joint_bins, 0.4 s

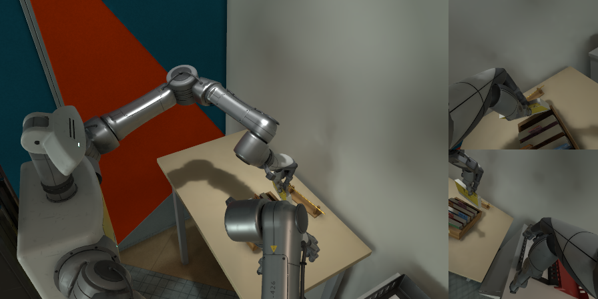R joints 56 80 -17 123 -100 97 -129, 491 -289 289, 0 0 -100, 100 0 0, 104, tips 9 -10 133, 25 112 135, 7 113 135, -11 113 131. L joints 101 38 -81 91 -117 78 -93, 674 -11 197, 11 -3 -99, -98 -15 -10, 0, tips 16 -34 136, 20 -45 132, 7 -49 68, -11 -46 60. Torso joints 614. Base. Camera 176 -664 995, 31 71 -63, 92 -39 1

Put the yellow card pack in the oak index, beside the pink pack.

128 128 128 128 128 128 128 255 128 128 128 128 128 128 128 128 128 128 128 128 126 124 130 112 142 133 126 0 128 128 128 128 128 128 128 128 128 128 128 128 128 128 128 128
